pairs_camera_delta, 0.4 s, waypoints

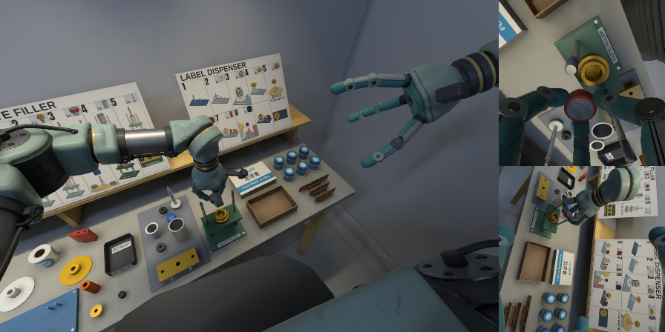R 202 -84 388, -79 32 52, -16 -93 32, 142, tips 0 -82 147, 71 41 147, -71 41 147. L -106 96 611, 0 68 74, 47 65 -60, 28, tips 0 21 146, 20 -12 146, -18 -11 146. Base. Camera 1500, 0 -68 -73

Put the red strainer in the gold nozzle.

R: position x=-1 y=+0 z=+0 | L: position x=+14 y=+35 z=+11 rotation rx=-0.1 ry=+0.3 rz=-0.4 grip=-15 thumb thumb_x=+0 thumb_y=-10 thumb_z=-4 index index_x=-11 index_y=+6 index_z=-5 middle middle_x=+11 middle_y=+6 middle_z=-5 | base forward=+0 left=+0 turn_left=+0.0
